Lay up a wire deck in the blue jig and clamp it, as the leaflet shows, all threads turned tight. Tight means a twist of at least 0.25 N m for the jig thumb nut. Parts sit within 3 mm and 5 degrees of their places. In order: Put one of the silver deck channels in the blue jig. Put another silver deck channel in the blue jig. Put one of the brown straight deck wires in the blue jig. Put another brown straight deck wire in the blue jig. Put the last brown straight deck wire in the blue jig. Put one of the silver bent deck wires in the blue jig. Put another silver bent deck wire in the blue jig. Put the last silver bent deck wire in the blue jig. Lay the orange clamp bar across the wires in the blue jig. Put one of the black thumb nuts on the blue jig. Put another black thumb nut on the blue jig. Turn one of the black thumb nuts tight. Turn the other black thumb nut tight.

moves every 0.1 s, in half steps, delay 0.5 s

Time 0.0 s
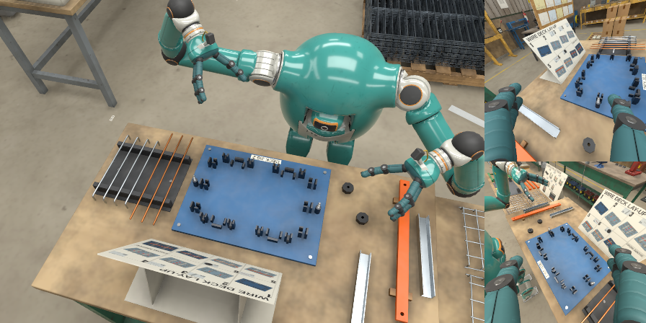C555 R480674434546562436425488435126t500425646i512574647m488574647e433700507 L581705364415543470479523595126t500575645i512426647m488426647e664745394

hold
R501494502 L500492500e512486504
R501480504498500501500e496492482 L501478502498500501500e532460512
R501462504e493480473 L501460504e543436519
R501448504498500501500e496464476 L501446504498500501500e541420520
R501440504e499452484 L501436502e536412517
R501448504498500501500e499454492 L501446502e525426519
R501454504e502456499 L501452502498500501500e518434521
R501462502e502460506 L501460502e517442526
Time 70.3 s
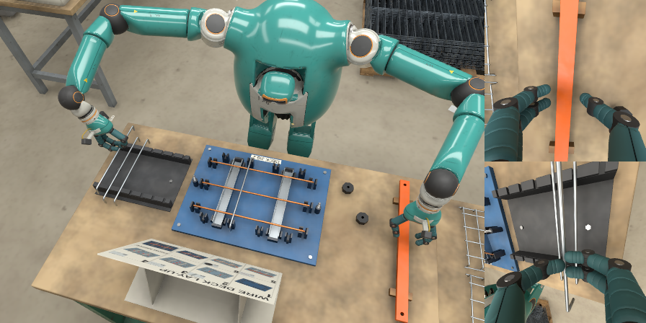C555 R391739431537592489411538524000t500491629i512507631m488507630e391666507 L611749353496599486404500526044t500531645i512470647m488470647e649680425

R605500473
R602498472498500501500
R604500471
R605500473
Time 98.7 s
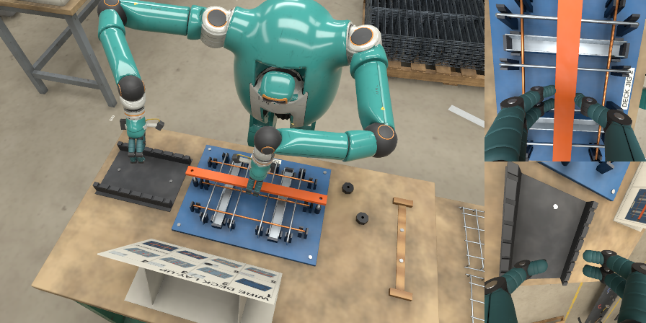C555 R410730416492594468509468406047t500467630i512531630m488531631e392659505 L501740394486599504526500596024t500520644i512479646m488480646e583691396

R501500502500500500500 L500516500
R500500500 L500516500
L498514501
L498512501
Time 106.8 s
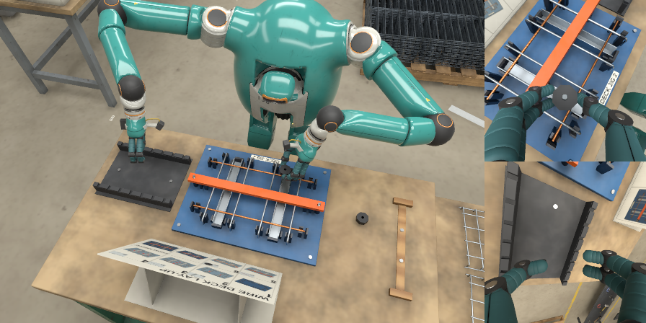C555 R410730416492594467509468406047t500467630i512531630m488531631e392659505 L520736404455589490477499597031t500524646i512476647m488476647e619696405

L390500508500488500500
L390498508499488502500i500503499m500504499
L392498507499486502500t500494498i500504499m500505498
L396500506500486500500t500493498i500505499m500506498
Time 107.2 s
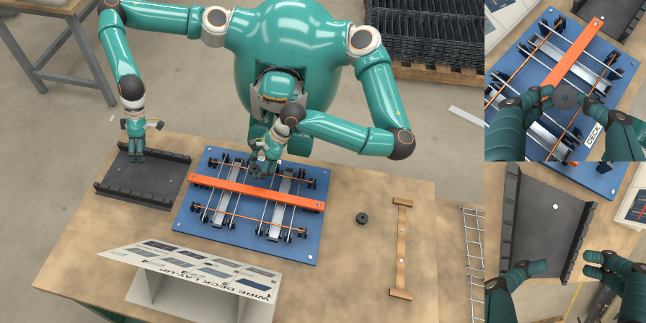C555 R410730416492594467509468406047t500467630i512531630m488531631e392659505 L496736405457589485467500594031t500524646i512476647m488476647e592699398

L406502505500490500500
L418504504499492502500t500492498i500506499m500507499
L440510502499492502500m500507498
L461512502501494502500
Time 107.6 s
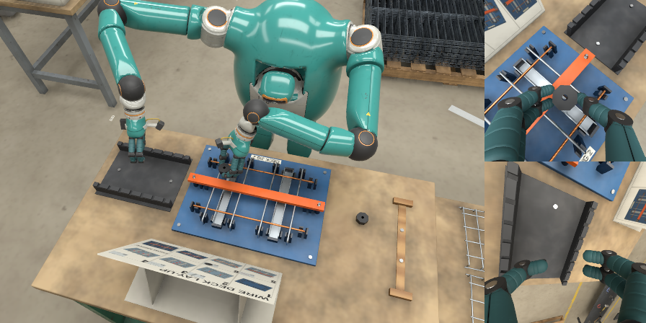C555 R410730416492594467509468406047t500467630i512531630m488531631e392659505 L472736407458589481458500591031t500524646i512476646m488476647e567698400

L482510501
Lt500493498i500505499m500505499
L499500498t500494498i500504499
hold
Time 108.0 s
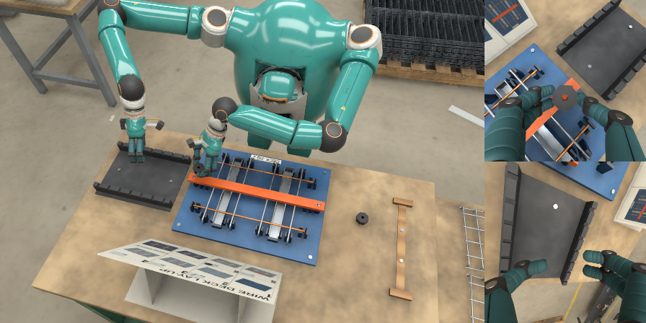C555 R410730416492594467509468406047t500467630i512531630m488531631e392659505 L454737408460589478452500588030t500524646i512476646m488476647e550695405

Lt500495498m500505499
hold
L500500500t500494499
Lt500492498i500506499m500506499
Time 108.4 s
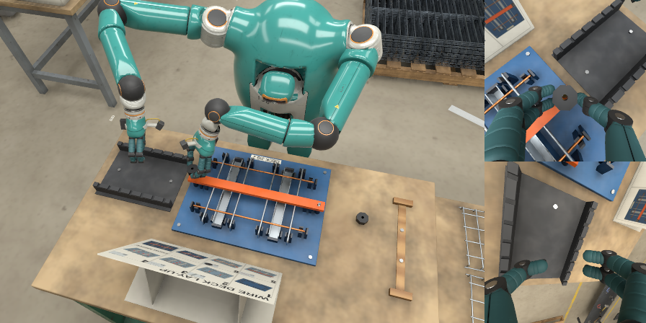C555 R410730416492594467509468406047t500467630i512531630m488531631e392659505 L452738408460589478451500587030t500524646i512476646m488477647e548696407

L500502500499500498500t500490497i500507498m500507498
L498508501501500496500t500491497i500506498
L498516501500500494500t500493498m500506498
L498516501500500494500i500504499
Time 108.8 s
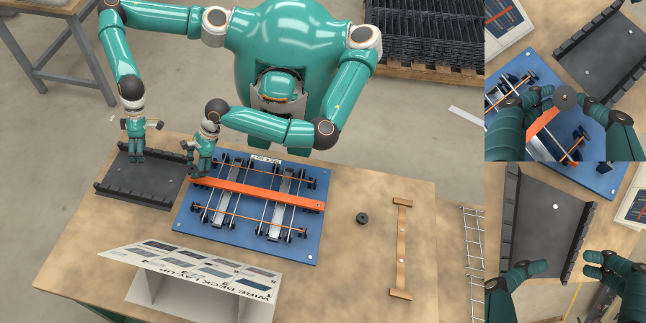C555 R410730416492594467509468406047t500467630i512531630m488531631e392659505 L452738408460589478451499587031t500524645i512476647m488476647e548696407

L498512501t500494499m500505499
L500510500t500493498i500505499
L500510500m500506499
L500508500
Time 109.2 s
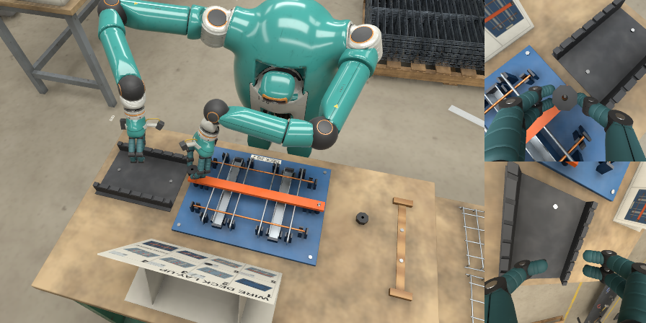C555 R410730416492594467509468406047t500467630i512531630m488531631e392659505 L452739408461590478451500587030t500523645i512477646m488477647e547696407

L500506500t500495499i500503499m500504499
L500504500t500499500i500501500m500501500
L500504500t500501500i500499500m500499500
Lt500502500i500498500m500498500
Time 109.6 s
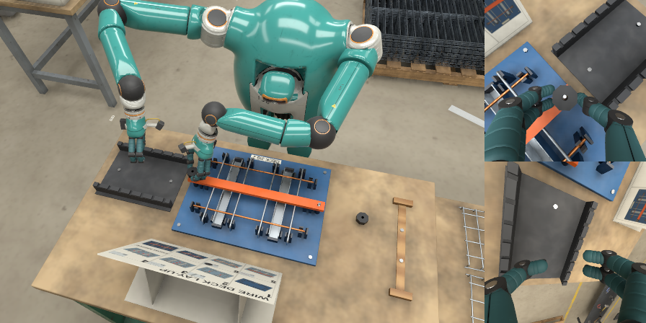C555 R410730416492594467509468406047t500467630i512531630m488531631e392659505 L451742408463590478451501587030t500524646i512476646m488476647e546696408

Lt500503500i500497500m500497500
Lt500504500i500496500m500495500
Lt500505500i500495500
Li500497500
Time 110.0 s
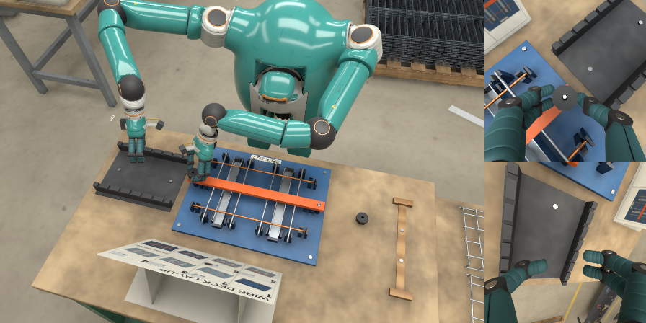C555 R410730416492594467509468406047t500467630i512531630m488531631e392659505 L451743408463590478451501587033t500525646i512475647m488475647e546697408

hold
L502496499t500503500i500498500m500498500
L512486497
L526476495500496500500
L545478492501484498500
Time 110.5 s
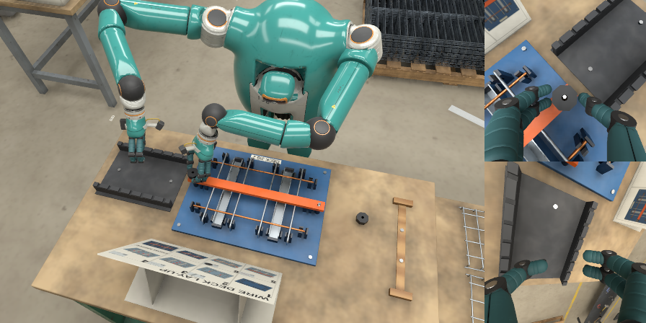C555 R410730416492594467509468406047t500467630i512531630m488531631e392659505 L451744408463590478451501587042t500529646i512471647m488471647e546697408

L562486485503474495500e535504482
L570494483505466495500
L572498482505464495500
L571498480505462495500
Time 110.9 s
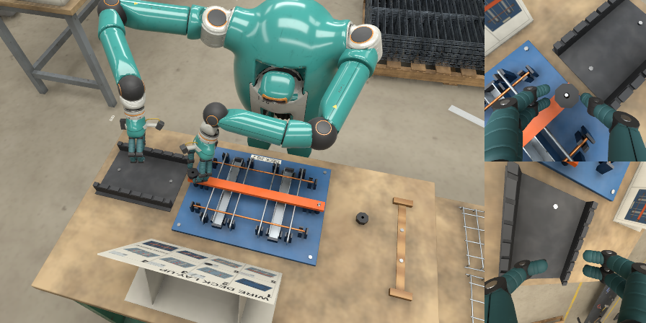C555 R410730416492594467509468406047t500467630i512531630m488531631e392659505 L454741407463590477450501586047t500533646i512469647m488469647e548696407

L571500480507462494500
L569500481507462496500
L569500481505464496500
L571500480505464496500e542490486
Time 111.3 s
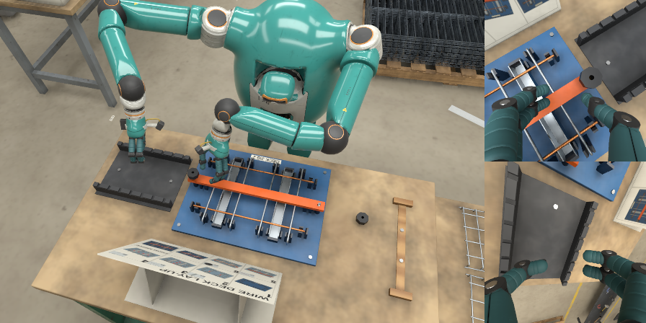C555 R410730416492594467509468406047t500467630i512531630m488531631e392659505 L467739404471592473434501575047t500533646i512469647m488469647e554697404

L571500480507462496500e547468483
L571500480507462496500e547464483
L569500481507464496500e550466486
L571502480508464498500e551472488
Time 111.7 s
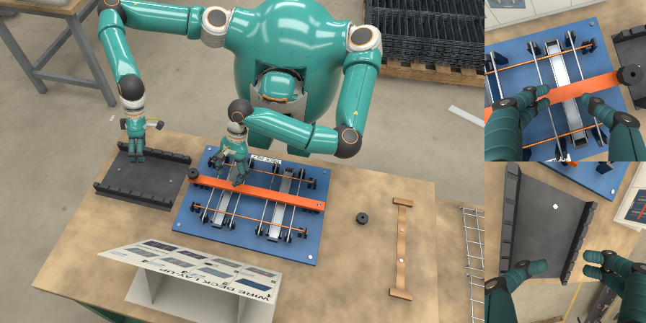C555 R410730416492594467509468406047t500467630i512531630m488531631e392659505 L482739400482594470416500554047t500533646i512469647m488469647e563698401

L569498481508462498500e554478493
L571502480508462498500e557476495
L571498480506464500500e557476497
L573500480508462500500e560490500
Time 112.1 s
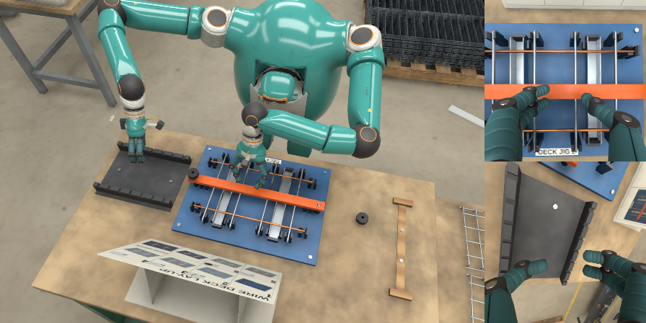C555 R410730416492594467509468406047t500467630i512531630m488531631e392659505 L500739395494596471403501525047t500533646i512469647m488469647e576692397

L571500480508462500500
L571498478506464500500
L571500480507464502500
L571500480507462502500
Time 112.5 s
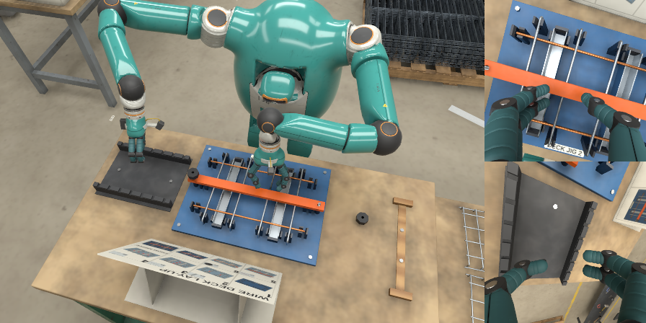C555 R410729416492594467509468406047t500467630i512531630m488531631e392659505 L514739391501597475400501501047t500533646i512469647m488469647e585688396

L571502478507462502500
L571500478507464502500
L573500480505464503500
L571500480505464503500
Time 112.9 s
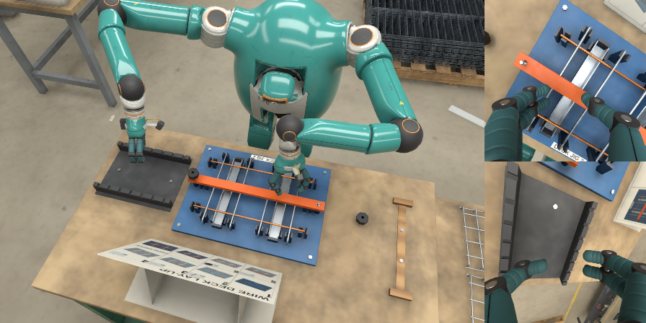C555 R410730416492594467509468406047t500467630i512531630m488531631e392659505 L531739387506598482405501470047t500533646i512469647m488469647e602687397

L573500480505462505500
L573500480505462505500
L573500478505462505500
L573500478505464505500
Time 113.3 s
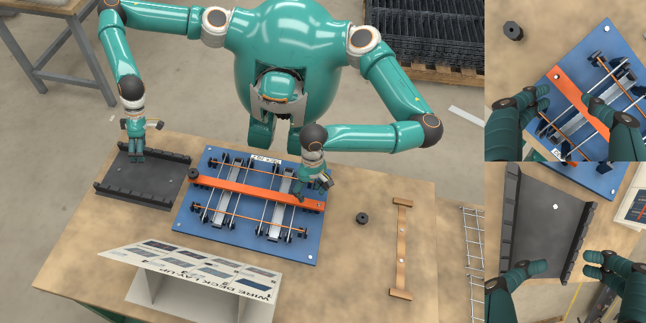C555 R410730416492594467509468406047t500467630i512531630m488531631e392659505 L547739383508599489417501445047t500533646i512469647m488469647e616686401

L573502480504464505500
L571510480502462506500
L567518481504462505500
L558534484504464505500
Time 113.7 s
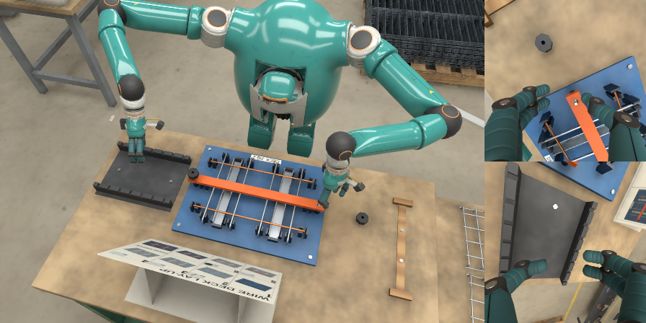C555 R410730416492594467509468406047t500467630i512531630m488531631e392659505 L561739379508600494433501426047t500533646i512469647m488469647e625685406

L546546487502466506500
L527546493501472504500
L512538497499478504500
L500522500
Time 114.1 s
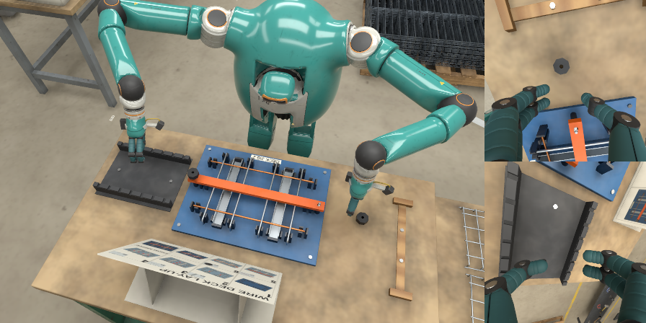C555 R410730416492594467509468406047t500467630i512531630m488531631e392659505 L578741374504600499460501409047t500533646i512469647m488469647e639682415

L500508500
L498502501500500500500
L500500500
hold
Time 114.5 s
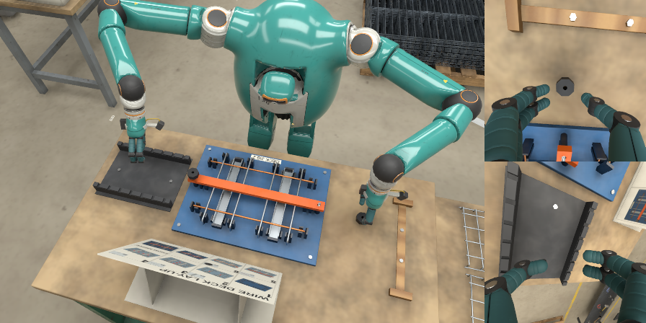C555 R410730416492594467509468406047t500467630i512531630m488531631e392659505 L585749373501600501478501402047t500533646i512469647m488469647e642684418

hold
hold
L500512500
L502524499
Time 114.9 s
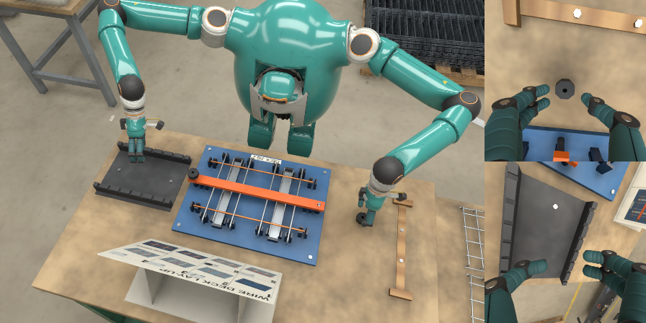C555 R410730416492594467509468406047t500467630i512531630m488531631e392659505 L585751373500600501481501402047t500533646i512469647m488469647e643685419

L502530499
L502526499t500495500i500504500m500505500
L500522500t500494500i500505500m500506500
L500516500i500505500
L500508500t500494500i500505500m500506500
L500504500t500498500i500501500m500502500
